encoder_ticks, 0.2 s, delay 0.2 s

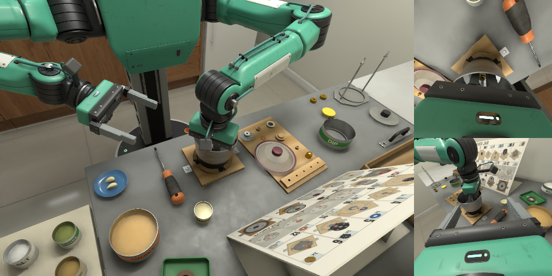R joints 128 72 -137 139 3 -13 -90, 507 -168 183, 63 73 -26, 76 -65 0, 110. L joints 97 14 -97 89 97 -85 -157, 582 -19 62, 0 1 -100, -78 -63 0, 14. Torso joints 538. Base. Camera 906 -230 550, -58 35 -74, 46 89 6
3509,2864,494,3626,2082,1905,1029,110,3153,2212,942,3066,3150,1082,262,14,538,0,0,2048

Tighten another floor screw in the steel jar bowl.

3494,2866,502,3625,2073,1903,1031,110,3168,2217,939,3074,3164,1086,379,14,542,0,0,2048
